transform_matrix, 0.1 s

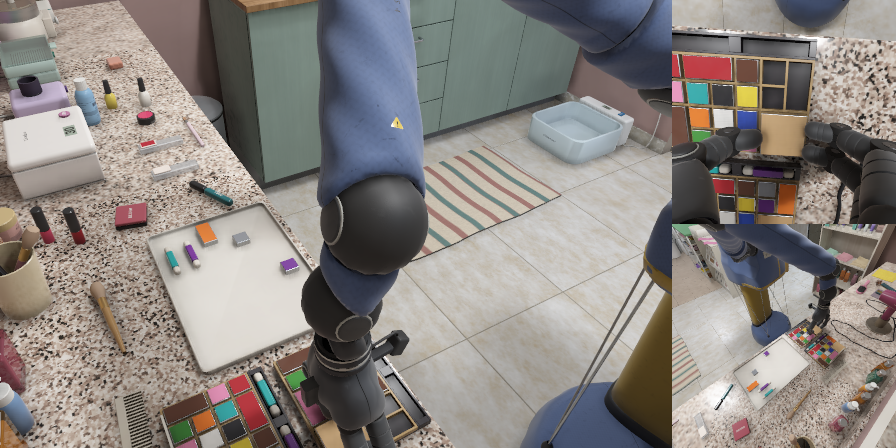R 713 -311 23, -4 -1 -100, 24 97 -2, 47, tips 0 -37 160, 15 33 160, -15 33 160. Base. Camera 967 -56 667, -53 -56 -64, -73 68 0
matrix: -0.969 0.243 -0.039 0.713 0.243 0.970 -0.012 -0.311 0.034 -0.021 -0.999 0.023; gripper: 0.047; thumb: 0.000 -0.037 0.160; index: 0.015 0.033 0.160; middle: -0.015 0.033 0.160
base: 0.000 0.000 0.000

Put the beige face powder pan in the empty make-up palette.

matrix: -0.970 0.243 -0.012 0.712 0.243 0.970 0.000 -0.311 0.011 -0.003 -1.000 0.022; gripper: 0.032; thumb: 0.000 -0.030 0.157; index: 0.015 0.027 0.158; middle: -0.015 0.027 0.158
